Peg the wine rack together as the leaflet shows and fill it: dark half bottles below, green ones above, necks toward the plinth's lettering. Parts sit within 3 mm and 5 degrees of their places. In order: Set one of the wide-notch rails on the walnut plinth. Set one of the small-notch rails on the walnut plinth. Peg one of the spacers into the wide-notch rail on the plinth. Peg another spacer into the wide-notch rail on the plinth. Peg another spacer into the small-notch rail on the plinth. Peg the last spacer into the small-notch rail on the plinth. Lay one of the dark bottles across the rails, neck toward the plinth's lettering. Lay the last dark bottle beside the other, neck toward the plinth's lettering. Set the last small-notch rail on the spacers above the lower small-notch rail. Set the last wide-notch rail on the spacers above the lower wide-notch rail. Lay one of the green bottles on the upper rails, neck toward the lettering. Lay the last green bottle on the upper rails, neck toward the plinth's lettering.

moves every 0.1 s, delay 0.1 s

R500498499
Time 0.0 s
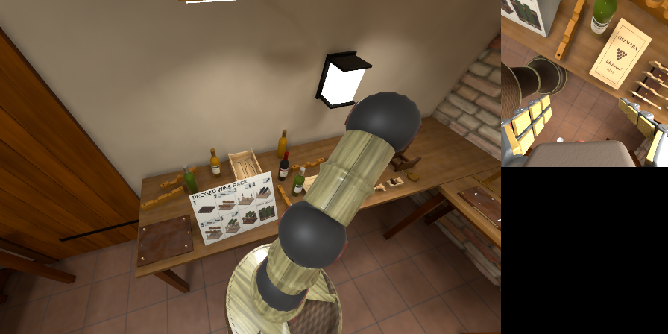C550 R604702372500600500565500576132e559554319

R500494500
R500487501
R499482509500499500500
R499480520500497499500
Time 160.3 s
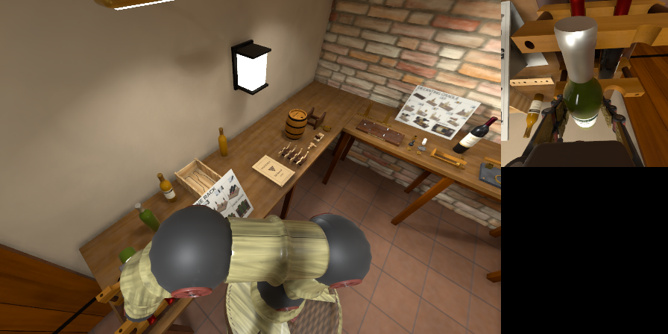C550 R397709295449574544435500424057e486568271

hold
hold
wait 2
R504497501
hold
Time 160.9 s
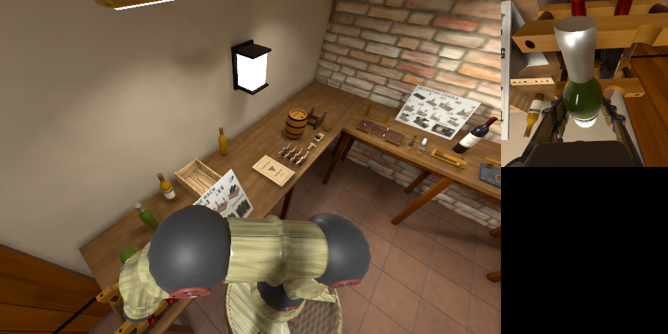C550 R397709295449574544435501424057e486568271

R503497501
hold
hold
R502499500
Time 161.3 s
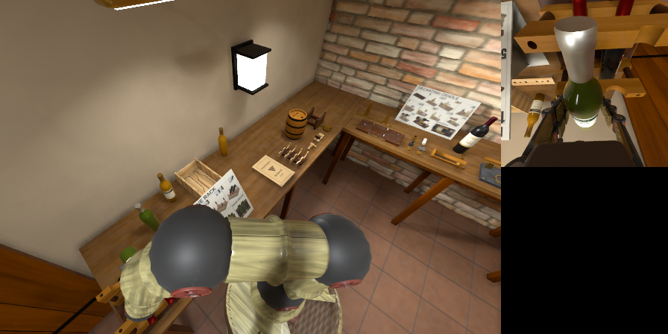C550 R397709295449574544435501424057e486568271

R502503500501500501500
R502509501
R502512500
R502514500
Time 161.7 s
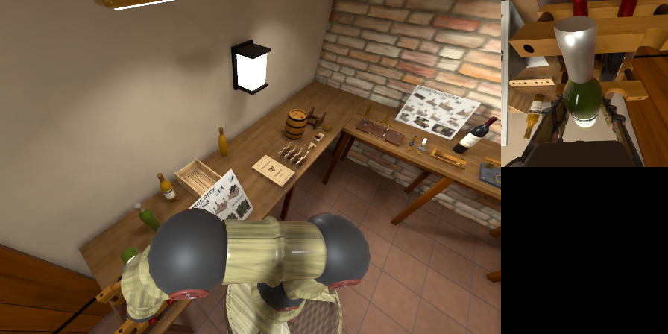C550 R397712296449573545435501424057e485570271

R502512499500499501500
R503509500
R502505500
R502503500
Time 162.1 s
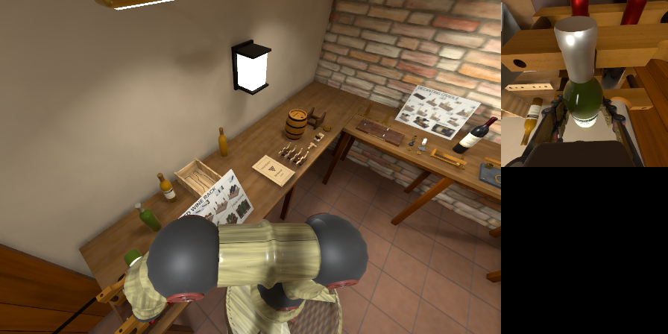C550 R398718296448573544435500424057e483575270

R501502499
Re498505500
R502499500
hold
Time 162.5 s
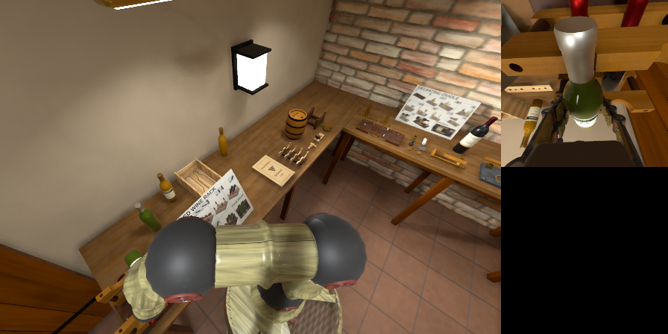C550 R397719296449574544435500424057e482576270

hold
R502499500501500501510
hold
R502498500
hold
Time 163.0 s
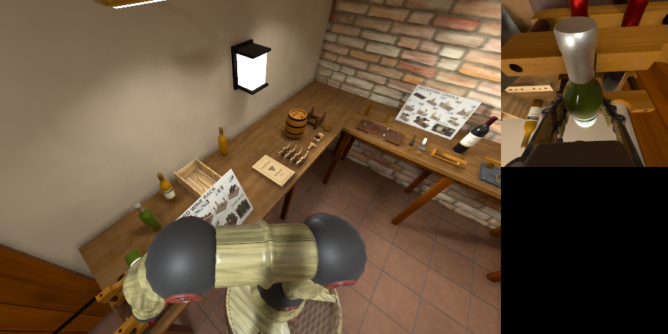C550 R397719296449574544435500424058e482576270

hold
hold
hold
hold
R501491501
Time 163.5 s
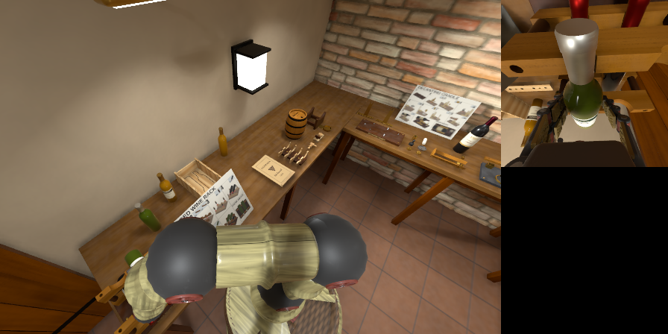C550 R397719296448573545435500424068e482576270

R501482501
R500471501
R498466503500501500500
R489465510502505500500
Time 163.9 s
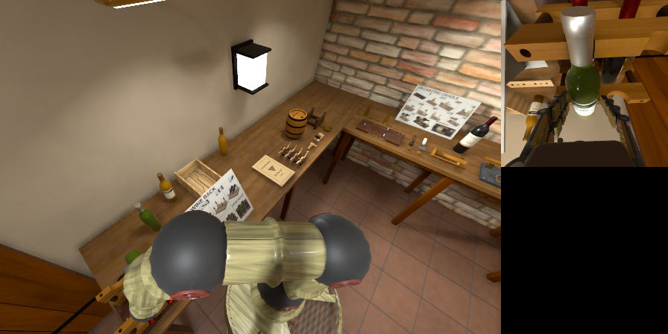C550 R397711296448573545435500424068e485572271

R480469518505510501500
R471475525508516501500
R467480530510521502503
R463484534511524502500
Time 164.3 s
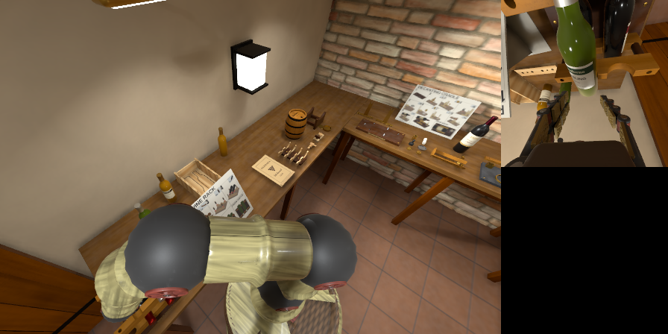C550 R387700304456569558423505436068e479566270

R463488537512526503509
R463493538512526503500
R464498536512525503513
R469503531511522503500
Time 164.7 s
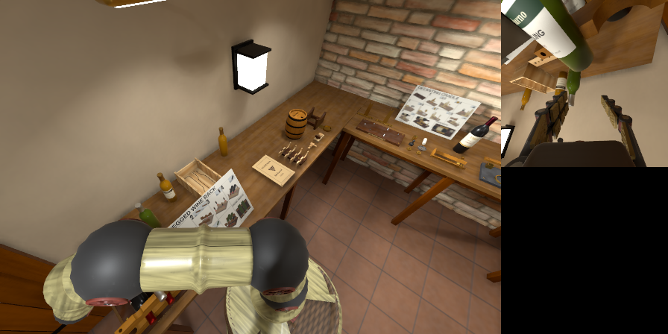C550 R372696319480557580406510469075e459576269

R475508525510518502500
R479511521509516502500
R483516516508515503500
R487522511508514503500
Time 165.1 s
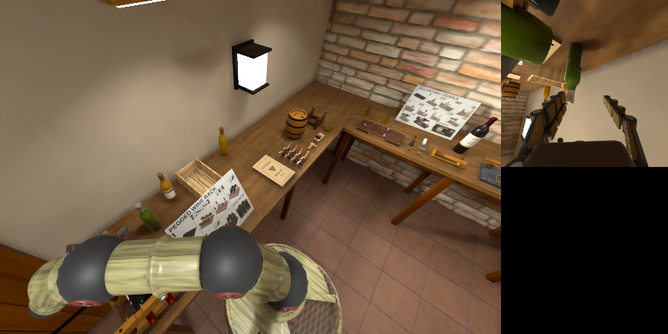C550 R361700329502546589401510497081e440595271

R491526508508514502500
R494527507507514502500
R500528507507514502500
R505528508507514502500
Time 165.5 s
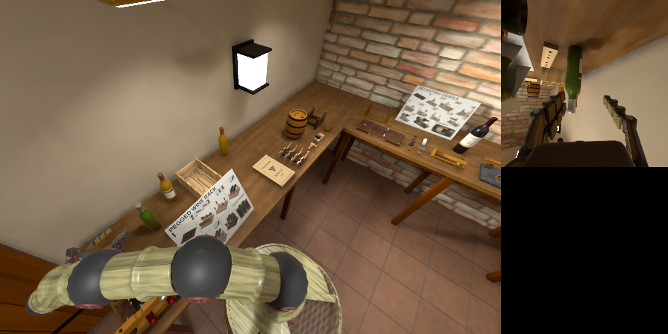C550 R357711332520537591402507519081e428617272

R508529510507514502500
R512528517508514502500
R518527523507513501500
R519520526505509501500
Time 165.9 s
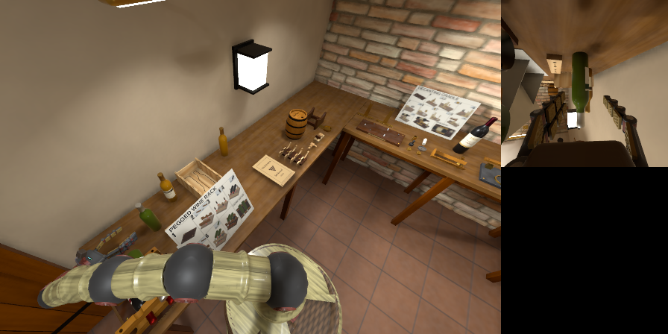C550 R361724338539529588408502540081e421641275

R517512525503505501500
R513505519e511530510
R510503513e511527507
hold
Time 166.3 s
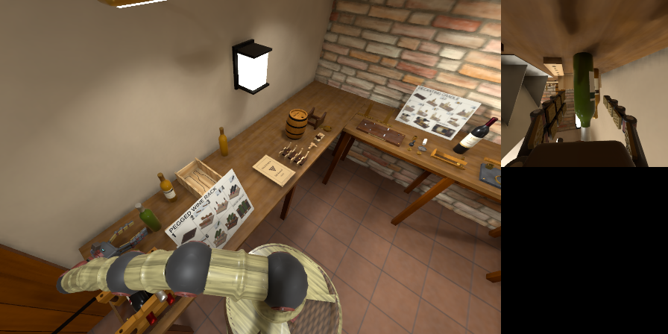C550 R366730346545526586411500546081e422653281

hold
R502499500
hold
hold
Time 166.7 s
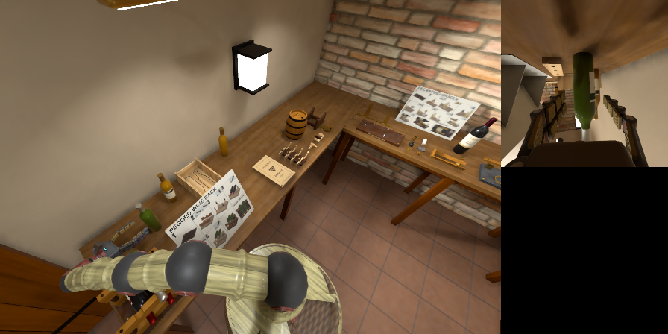C550 R367731347545526586411500546081e424655282

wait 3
R502497500
hold
hold
R503498501
R505499506
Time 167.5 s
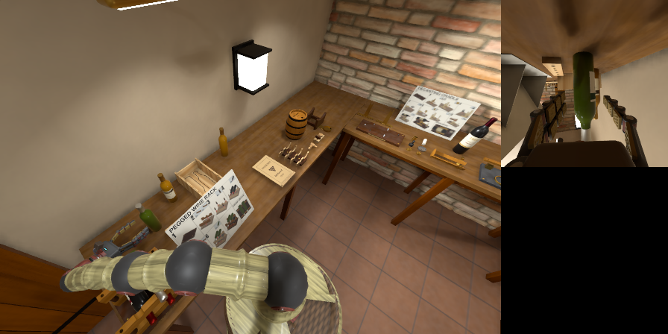C550 R367731347545526586411500546081e424655282

R509501512
R512502519
R514504523
R515505524
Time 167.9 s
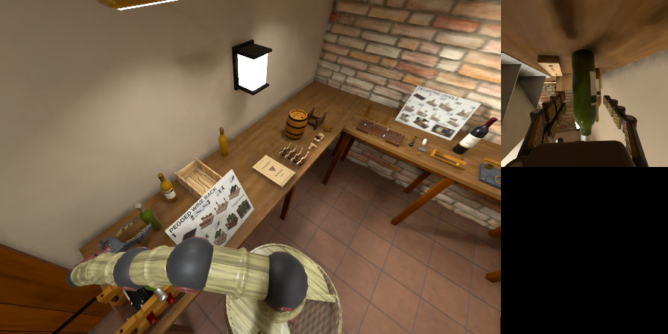C550 R370732353544526586411500546081e425654284

R514504521500500500460
R509501514500500500460
R507501509500500500460
hold
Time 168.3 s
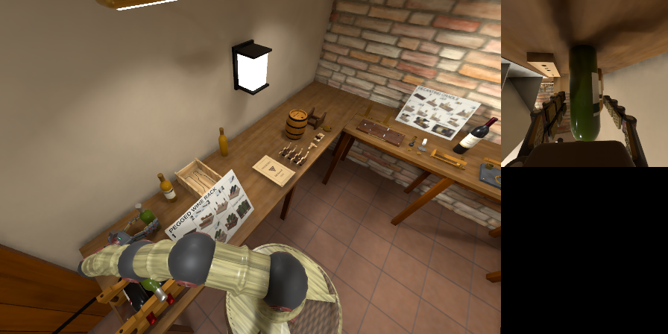C550 R374735361545526586411500546078e426653288

R503498501500500500460
R501497500500500500460
R502498500500500501460
R502498500500500501490
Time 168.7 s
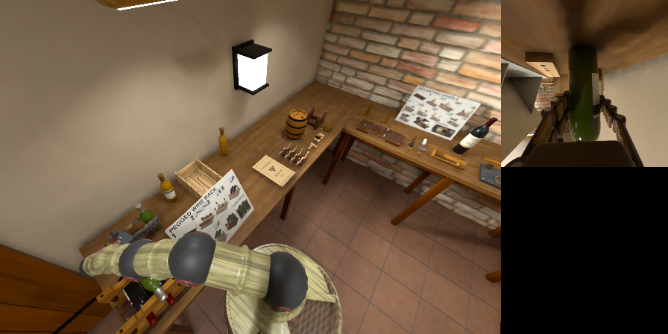C550 R374735361545526586411500546058e426653289

R502498500500500501490
R502498500500500500490
hold
hold
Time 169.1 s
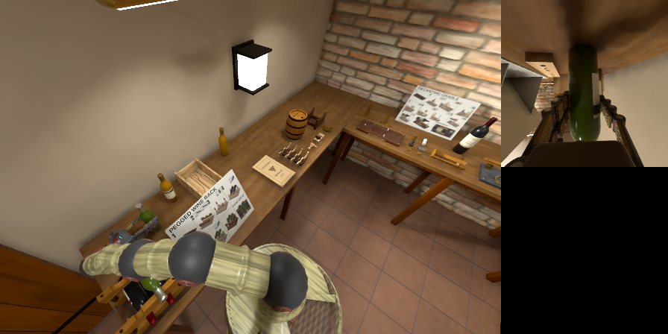C550 R374735361545526586411500546058e426652289

hold
hold
R502491500
R502482499500500501500
R501470497500502503500
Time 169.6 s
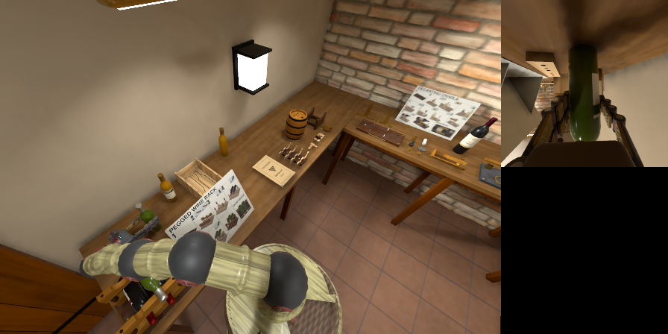C550 R375734361545526586411500546058e427652289

R501462493499504505500
R502457487499508510500
R502456480499511516500e505475496
R502459475499514520500
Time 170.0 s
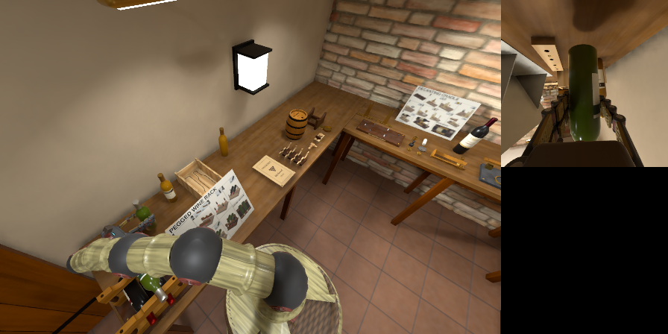C550 R375720357548532582415492552058e428639288

R502463471499516521500
R502466469498517522500
R501469467498517522500
R502470465498517523500
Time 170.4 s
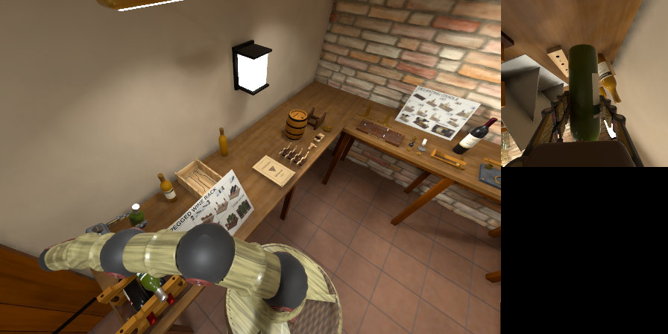C550 R376707346551549570434470569058e432625286

R502471464498517523500
R501471463498517523500
R502473462498517522500
R503476461498517522500
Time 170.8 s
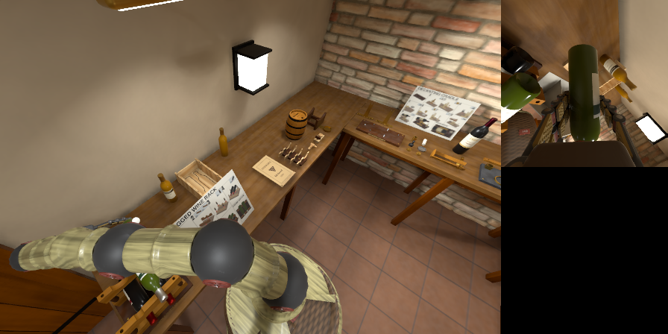C550 R376697331547567557465455582058e439610283

R504479460498517522500
R505483458498517523500
R507487458498516523500
R509491457497516523500
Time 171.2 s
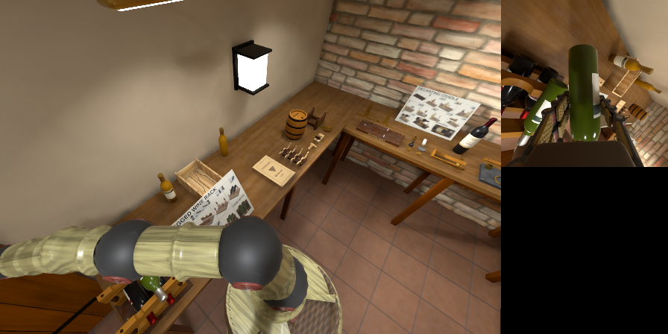C550 R377691315535582545500452588058e450596279

R511494457497516523500
R511498457497517523500
R511500458498516522500
R511505460498516521500
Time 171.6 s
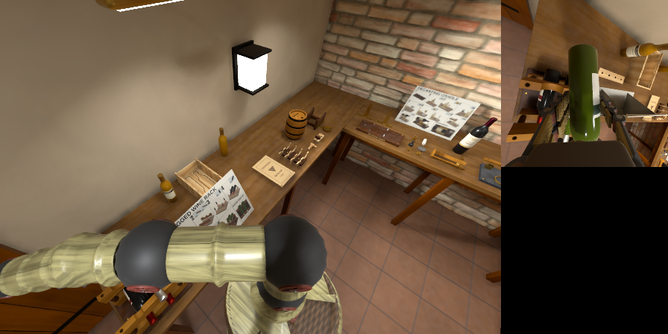C550 R381691297515592536534460585058e465587274

R510510463498515520500
R509516469498512517500
R507519475498509513500
R505522484498505508500
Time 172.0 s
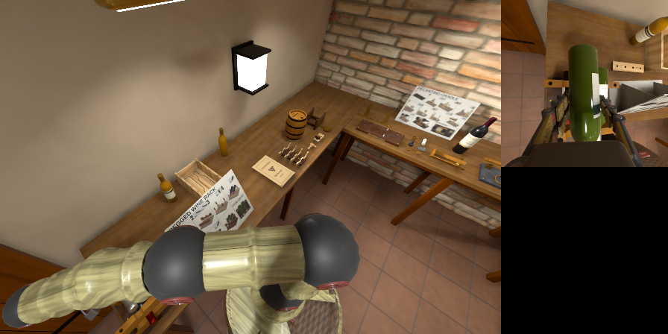C550 R384697284497594533559474577058e478584271

R503523490499503505500
R503519496
R502512498
R502503499
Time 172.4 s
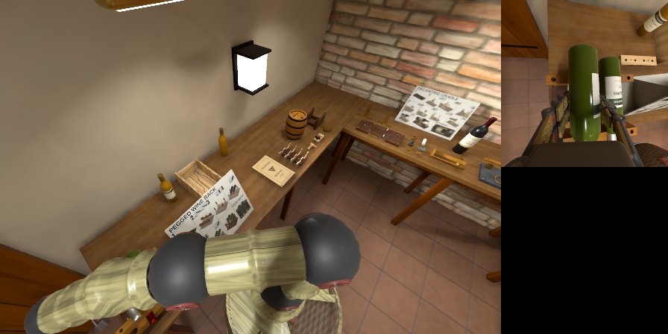C550 R385708280494594532563479575058e479588269

R502498500
hold
hold
hold
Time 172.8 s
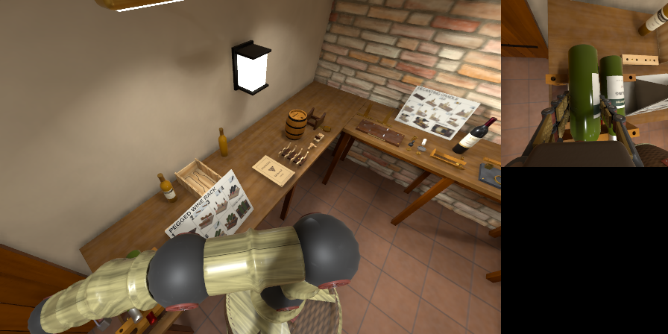C550 R385709280493595532563479575058e479588269

hold
hold
R501496500
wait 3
R502500499501500501500
R501503499
R502509499
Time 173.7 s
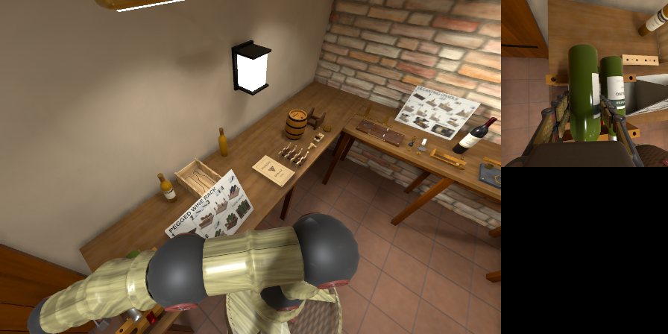C550 R385709280493594532563479575058e479589269

R501511499500500501500
R502513499
R502511499
R503509500
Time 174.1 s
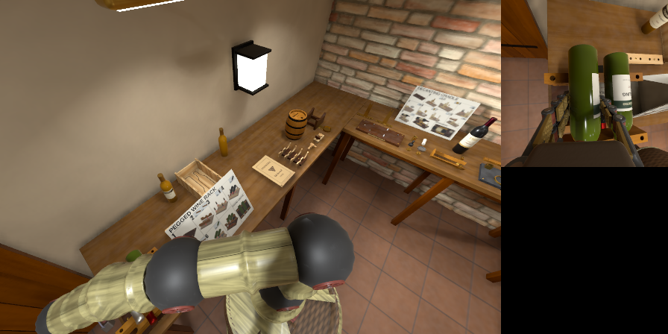C550 R384715279493594533563479575058e477591269

R502506500
R501503500
R502502500
hold
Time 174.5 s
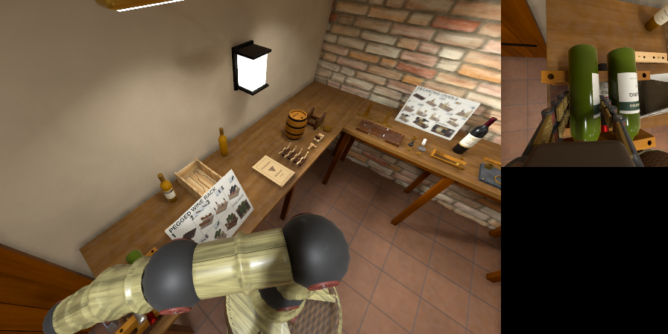C550 R385719279493594532563479575058e475593268

hold
R501501500501500501510
R502499500
hold
hold
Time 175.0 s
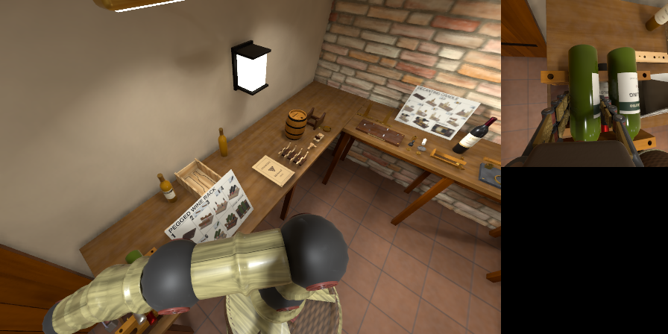C550 R384719279493594532563480575058e474593268

hold
hold
hold
hold
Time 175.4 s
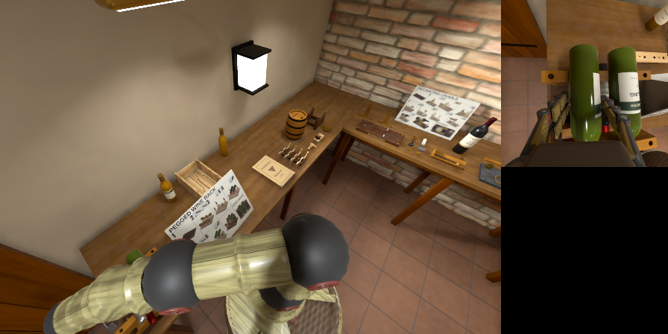C550 R384719279492594533563479575068e475593268

hold
R501498500
R501497500
R501491499
R500484498
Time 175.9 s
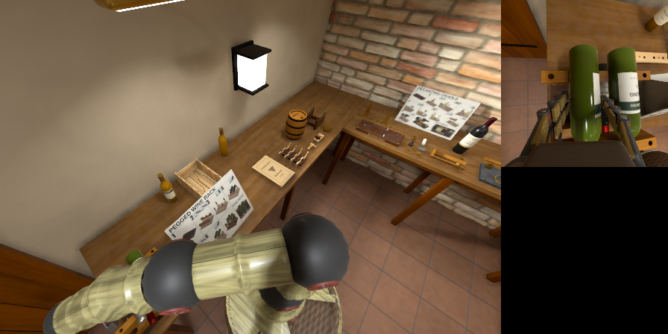C550 R384719279492594533563479575068e475593268

R498473496
R497465495
R495454493
R495449492
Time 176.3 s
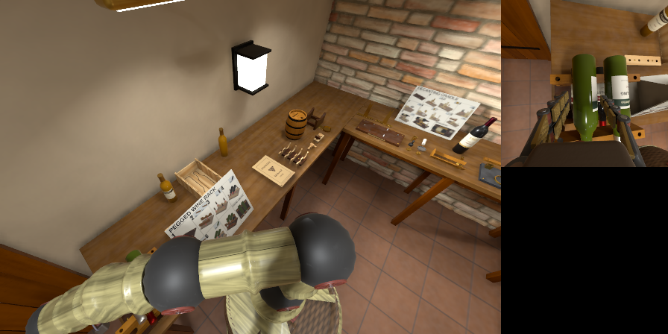C550 R383708278492594533563479575068e477589268

R494447492
R495452493
R496461494
R498471496
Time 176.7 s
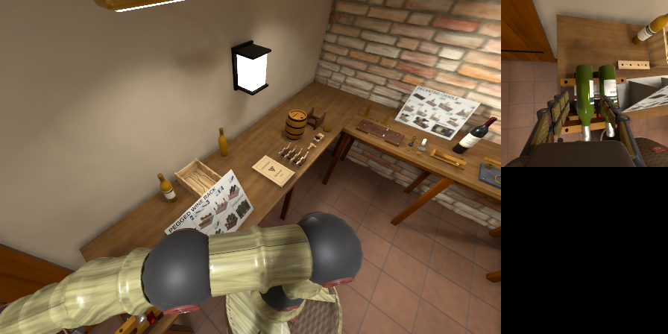C550 R380688274492594533563480575068e480581268

R500484498
R501493500
hold
hold
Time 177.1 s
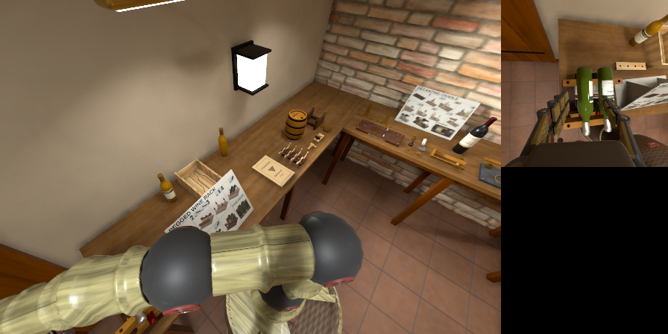C550 R379683274492594533563479575068e481578268

hold
hold
hold
hold
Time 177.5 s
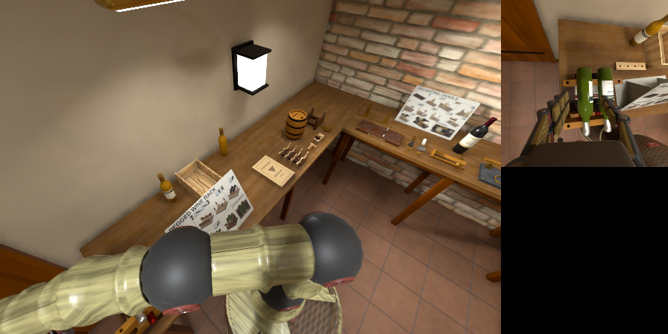C550 R379683274492594533563479575068e481578268

hold
hold
hold
hold
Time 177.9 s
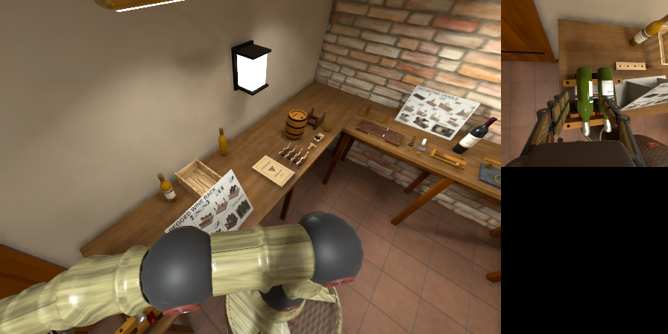C550 R379683274492594533563479575068e481578268

done
